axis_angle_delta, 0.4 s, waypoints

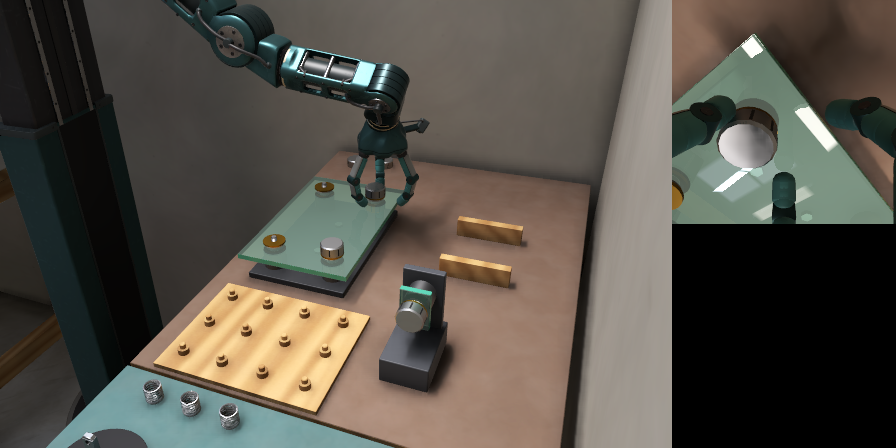R 567 73 75, -1 0 -100, 35 -94 -1, 69, tips 0 -46 153, 35 20 153, -36 21 153. Base. Camera 862 -926 619, -31 80 -51, 94 35 -3

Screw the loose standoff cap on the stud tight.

position: -1.7 1.8 0.0; rotation: -0.01 -0.04 1.00 14.2; gripper: 6.5; thumb: 0.0 0.5 -0.1; index: 0.0 0.0 0.0; middle: 0.1 -0.1 -0.1
base: 0.0 0.0 0.0
